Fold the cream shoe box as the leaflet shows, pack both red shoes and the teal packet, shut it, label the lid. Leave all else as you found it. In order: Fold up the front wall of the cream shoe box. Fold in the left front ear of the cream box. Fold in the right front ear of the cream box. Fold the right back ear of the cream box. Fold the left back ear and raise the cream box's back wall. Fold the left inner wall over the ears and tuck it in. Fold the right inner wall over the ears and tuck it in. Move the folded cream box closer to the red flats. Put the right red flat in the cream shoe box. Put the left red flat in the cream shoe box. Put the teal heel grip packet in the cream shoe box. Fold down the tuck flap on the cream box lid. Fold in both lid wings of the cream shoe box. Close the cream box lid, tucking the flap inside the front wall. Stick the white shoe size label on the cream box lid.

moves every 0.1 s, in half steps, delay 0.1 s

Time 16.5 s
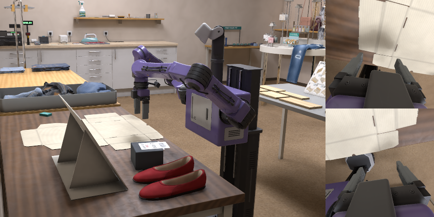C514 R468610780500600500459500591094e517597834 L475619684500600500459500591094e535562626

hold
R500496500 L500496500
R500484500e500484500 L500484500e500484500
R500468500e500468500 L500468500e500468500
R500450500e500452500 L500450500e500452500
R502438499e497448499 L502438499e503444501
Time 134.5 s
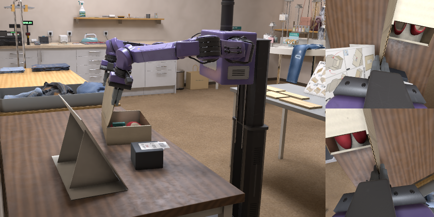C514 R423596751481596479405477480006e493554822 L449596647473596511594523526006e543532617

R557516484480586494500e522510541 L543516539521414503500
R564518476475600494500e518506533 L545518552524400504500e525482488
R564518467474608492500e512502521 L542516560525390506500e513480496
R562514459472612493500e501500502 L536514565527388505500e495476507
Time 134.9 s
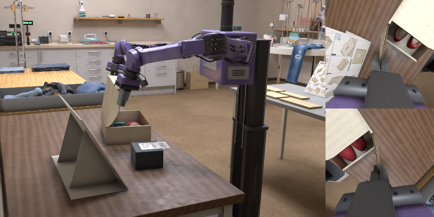C514 R432599750473594479406479527006e497555829 L456598652467594508572520566006e548530613

R557512453472612493500e491500482 L528512568527386505500e476472523
R547510446474608492500e481500465 L516508570527392505500e459468535
R538508446475600494500e477500453 L507508565525400506500e454470542
R533514453475584503500e484506461 L507512556519416513500e461480534
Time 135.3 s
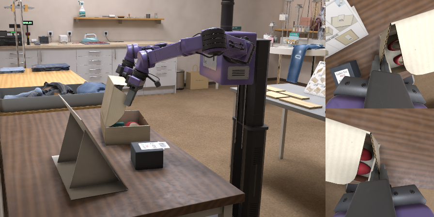C514 R441600743464592485442490581006e496555827 L461600663461592498514508599006e546525616

R532522465476564514500e494514478 L513520545513434523500
R536536483478538528500e510526506 L524534531503460534500
R539548497483518539500e522536527 L534544519496482542500
R537560509487504551500e533548535 L538558510489496550500
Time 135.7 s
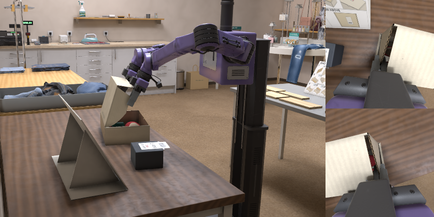C514 R447603736452587489481501598006e494557823 L463603671453587488472499596006e541523620

R537568511488498554500e538556533 L537564509485502556500
R529570510490496554500 L532568507485504556500
R524568508491494551500 L525564506485506552500
R517556507496494542500 L517552503486506540500
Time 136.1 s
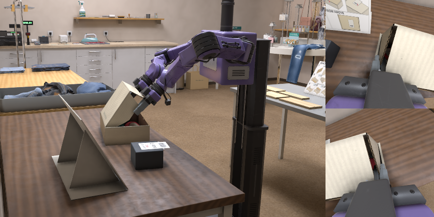C514 R452612738429569485482503598006e500565829 L468612672431570482471497596006e540532619

R512542507500492531500 L513538500487508528500
R507526505502494519500 L506520499491506518500
hold
hold
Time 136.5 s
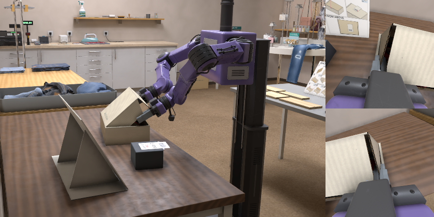C514 R455621739415549480477501597006e504571831 L471621673416551480476498597006e538543620

hold
hold
R508504503502500499512e497496499
R519504507e499494503
R542498513503500496500
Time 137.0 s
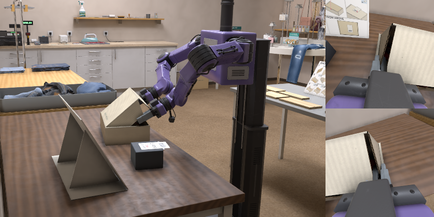C514 R456622739415548479477500597018e504571831 L472621673415549480477499597006e538543620

R561498520503500492500
R558496528503500488500
R537492535506500486500
R508486554518498482500
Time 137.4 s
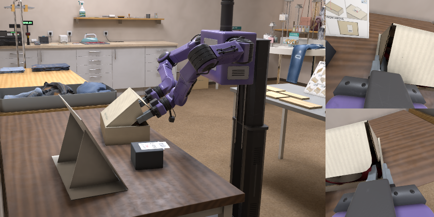C514 R464622742417551480476500597018e506570833 L472621673415549480477499597006e538543620

R488476568534492479500
R473448564561478475500
R466418545586462467500e471422500
R467390518600440459500e454416473
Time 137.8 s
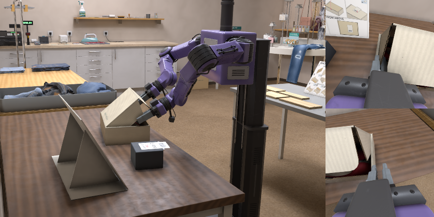C514 R464618752424564487471486595018e507562840 L472621673415549480477499597006e538543620

R473376491599424448500e443414450
R481372456584410444500e438414426
R490378423568402443540e436426404 L500502500500500500500
R503408386548400448540e438448385
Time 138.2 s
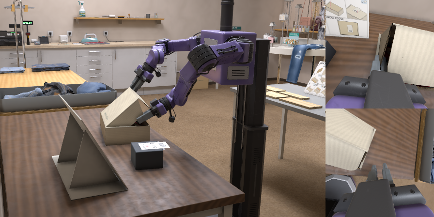C514 R459601753443582502437455564018e499547834 L472621673415549480477499597006e538543620

R515446360531402454540e446478370
R524494351518412463535e459508373
R526528356507424472500e473532384
R521566383500452478500e486552402
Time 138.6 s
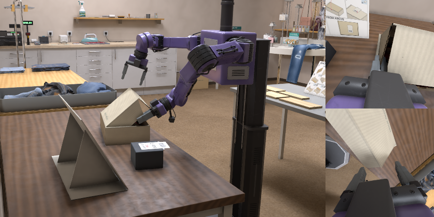C514 R460587731472596501404472498094e489541813 L472621673415548480477499597006e538543620

R515588415498476483490e496560422
R504592454
R499578479500498496488 L501500502500500500512
R496550495 L508500503
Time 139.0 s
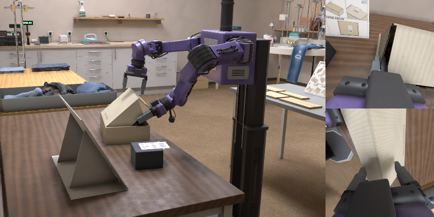C514 R463599714484599497404484476084e487550798 L472621673415548480477499597006e538543620

L518500505499500498500
L543498510500500496500
L562498513500498491500
R499506503500502500497 L563496505501498488500
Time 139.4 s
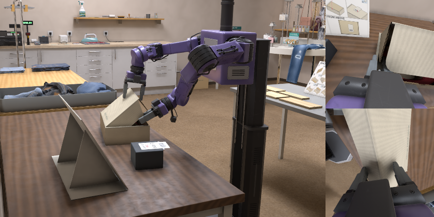C514 R462605713484599496404484476074e487553797 L475621673415549480477500597018e538543620

R501506502499502503509 L548492488501500484500
R501512502497502512500 L533486458491502478500
R500518500495500527496e504518518 L523482438483506470500
R501528502491500542500e508528530 L514484447484504477500
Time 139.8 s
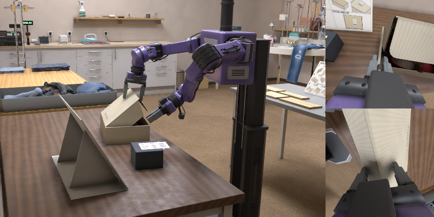C514 R462605713482598496405481477074e488553798 L484620672420556479477502597018e543541616

R501536502487500551494e511538532 L508490470
R504544503486500553500
R506546504486500549496
R508546503490500534500
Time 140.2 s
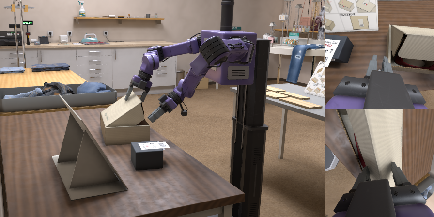C514 R463611713457590490413456479064e489558803 L486618665426563477479511597018e548535613

R511544504496500515500 L497498499499500498517
R508540503503500492500 L498488492497502488500
R509536505507500472505e501506493 L498474481496504478500
R514530506511500455500e499502489 L498462472497508466500
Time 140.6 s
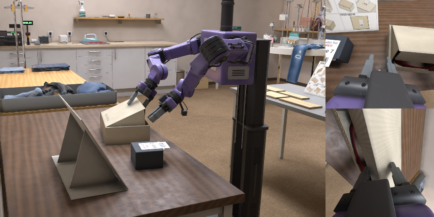C514 R464618714445582487420443480061e490562804 L486617665427564476480512597035e548534613

R523524507513500445516e498500483 L499454465502510457500
R530520508516500441500e497498479 L501452462510512457500e575450475
R535520508514500442507e497500475 L503454456520510459500e588472471
R532522507514500447500e499502474 L509464449535506466500
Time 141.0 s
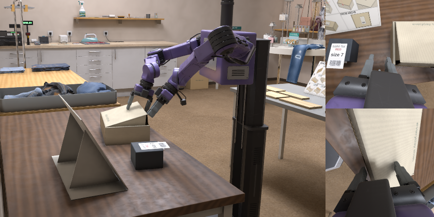C514 R467622715466594492409465478081e490562802 L486611660439576479487517598035e557524610

R524522504511500455500e500508473 L511472444549502472500
R514524502508500470500e501508479 L514484442564494485500
R507520501 L516492441578488496500
R504494503 L518500440592476511500
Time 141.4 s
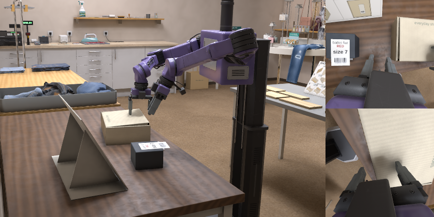C514 R471625716496600499403495476088e490563798 L487605651455590498492498600035e576527603

R501464502500506500460 L517504439600466527500
R486436507500536500460e490462507 L518510436593460537500
R468424513500570500460e488452508 L518512436580458541500
R444434522500598500472e489452510 L514516438559460540500
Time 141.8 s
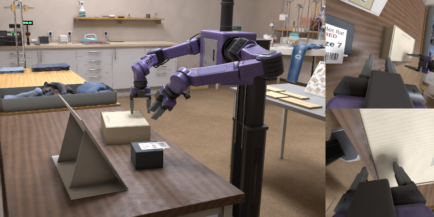C514 R472622716499600500402499481058e489560798 L490606640443571541480440577035e602548603

R425452529500610500500e492456511 L512520441542462537500
R413470535500616500500e494466505 L509520449525466530500
R406478536500618500500e496466506 L508518461515472522500
R407482538500618500500e496470502 L507512477506482513500
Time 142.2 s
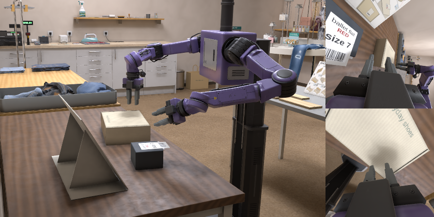C514 R461612720499600500409499541030e487552800 L492608629420543543481416550035e618566614

R408482535498614501500e496472497
R419484530498600501500e498482492
R434488525500582500500 L498500501500500500500
R459494517500552500500
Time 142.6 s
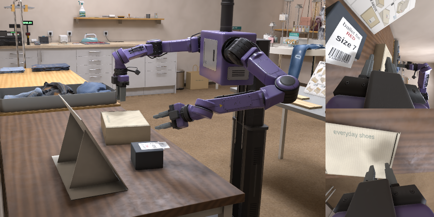C514 R445609726500600500455500589030e487548799 L493610626415537537482413547035e621571618

L500500500
hold
R500498500
hold
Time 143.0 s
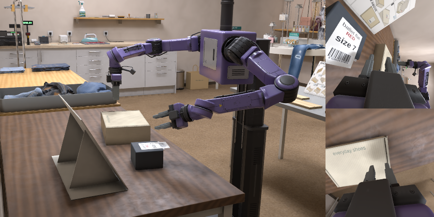C514 R440609729500600500477500597030e487546798 L493610626415537537482413546035e621571618

hold
hold
L500500500519472507500
L500502500537444513500
L500502500543426510500
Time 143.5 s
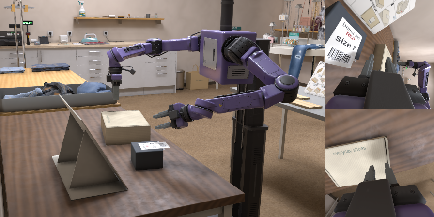C514 R440608729500600500476500597030e487546798 L493610626414536536482412544035e621571618

L499496498538426501500
L498496501533430495500e460390422
L498500501531434490500e440406427
L499506498524436477500
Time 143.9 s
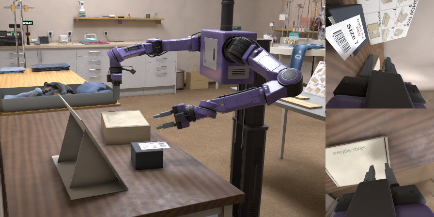C514 R440608729500600500476500597030e487546798 L493609626404528504472405512035e622562615

L504506498518446469500
L505506502509466473500
hold
hold
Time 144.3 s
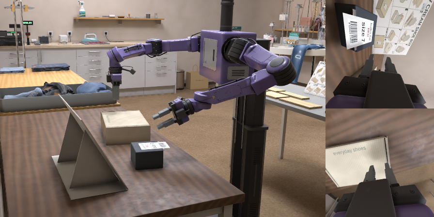C514 R440608729500600500476500597030e487547798 L493610626412542478459409489035e610551606

L499498498500498500500
hold
hold
hold
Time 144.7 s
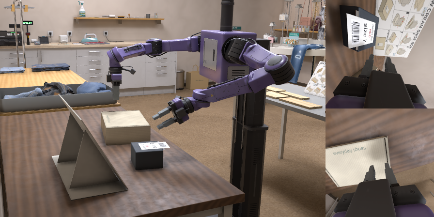C514 R440608728500600500476500597030e487547798 L493610626413544476458410488035e609551606

hold
L500500500
R500500500
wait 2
B499500502
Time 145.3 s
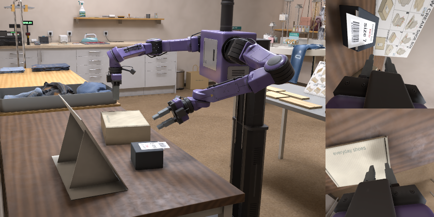C514 R440608729500600500476500597030e487547798 L493610626413544476458410488035e609551606

B494500514
L503498501 B488500530
R505498497 L508498498 B484499542
R507494497501500502500 B485499539
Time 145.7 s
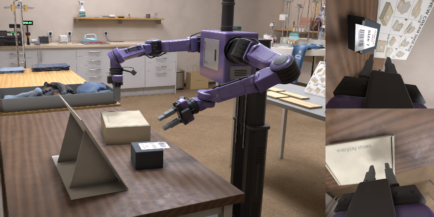C514 R443609722500600500471500596030e487547795 L501611622415544471458410486035e616551607

B491500523
hold
R489506505 L488502503
hold
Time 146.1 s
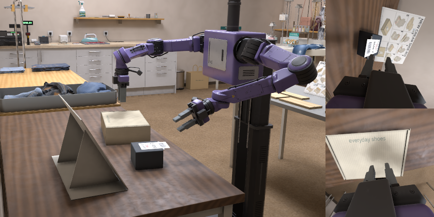C514 R449608713499600500465499594030e487546787 L513610617416544466460410484035e631551611

hold
hold
hold
hold
